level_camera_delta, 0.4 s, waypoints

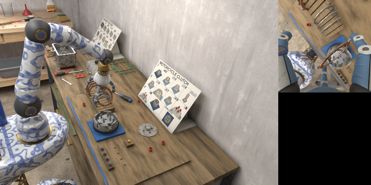R -169 724 1063, -17 97 19, 76 25 -60, 142, tips 0 -94 139, 69 38 145, -69 38 146. Base. Camera 919, 4 56 83, 100 -7 0

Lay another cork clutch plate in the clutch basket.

R521521415484487487496t500500500i490498503m510498503 B500500500
